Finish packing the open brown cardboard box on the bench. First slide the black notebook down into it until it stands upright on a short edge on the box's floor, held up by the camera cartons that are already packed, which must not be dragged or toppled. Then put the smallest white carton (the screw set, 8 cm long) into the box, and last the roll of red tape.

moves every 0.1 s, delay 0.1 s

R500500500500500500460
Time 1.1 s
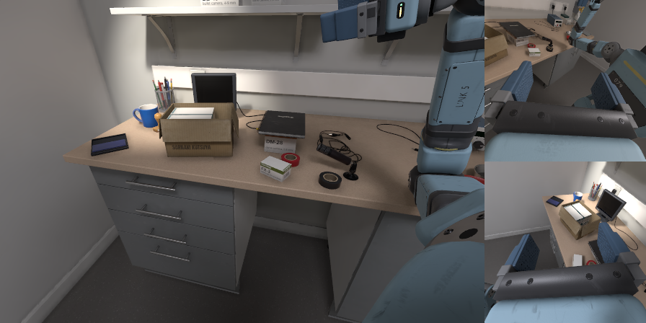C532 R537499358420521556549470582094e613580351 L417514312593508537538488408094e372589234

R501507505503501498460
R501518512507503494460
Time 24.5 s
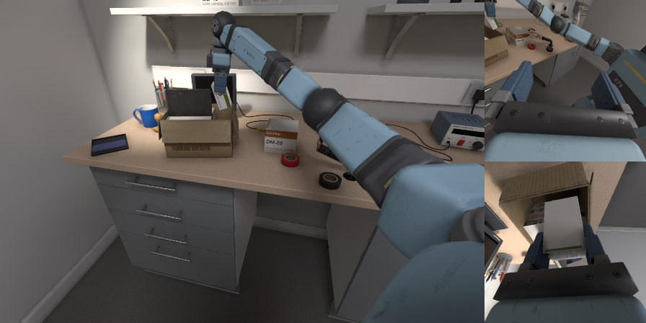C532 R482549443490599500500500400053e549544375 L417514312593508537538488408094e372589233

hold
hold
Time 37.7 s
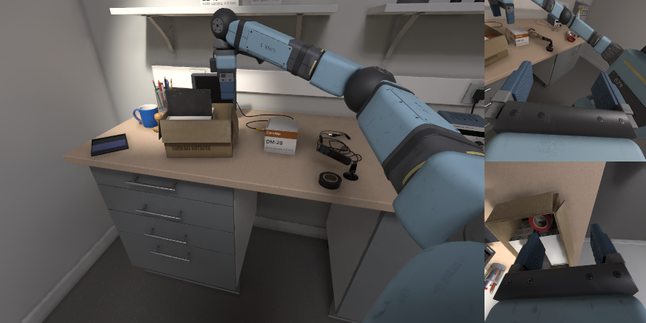C532 R491548423502600500500500400073e571533373 L417514312593508537538488408094e372589234

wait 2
R499500500
hold
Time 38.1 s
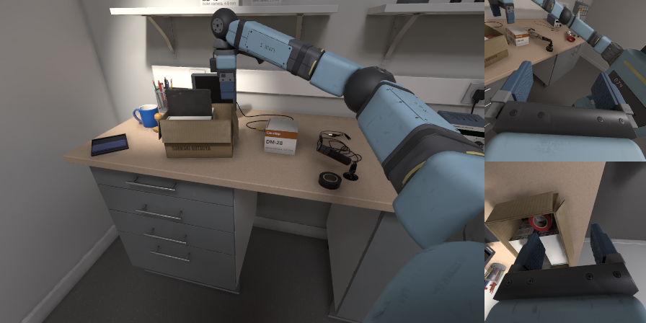C532 R490548423502600500500500400073e571533373 L417514312593508537538488408094e372589234

hold
hold
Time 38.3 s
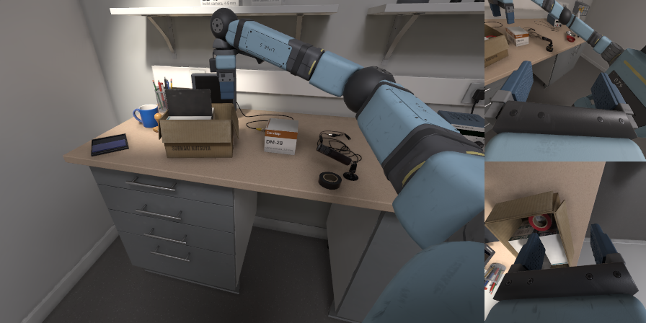C532 R490548423502600500500500400073e571533373 L417514312593508537538488408094e372589234

hold
hold
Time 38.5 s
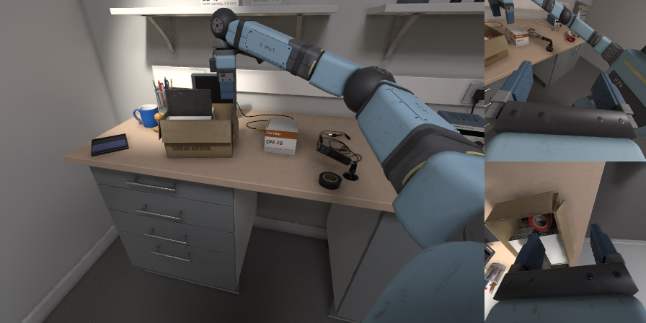C532 R490548423502600500500500400073e571533373 L417514312593508537538488408094e372589234

hold
hold
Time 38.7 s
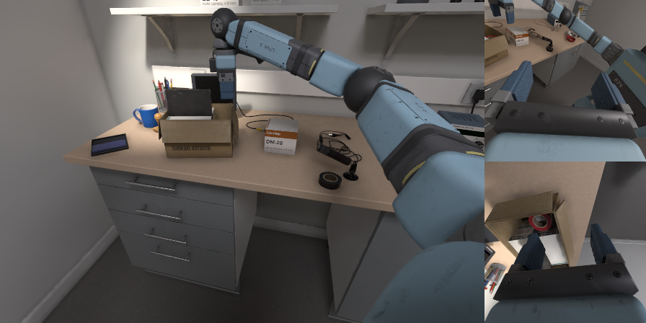C532 R490548423502600500500500400073e571533373 L417514312593508537538488408094e372589234

hold
hold
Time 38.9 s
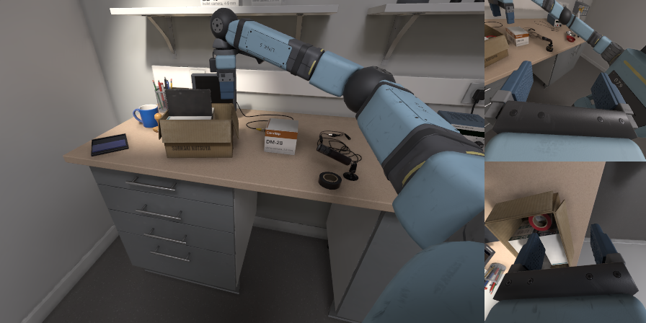C532 R490548423502600500500500400073e571533373 L417514312593508537538488408094e372589234

done
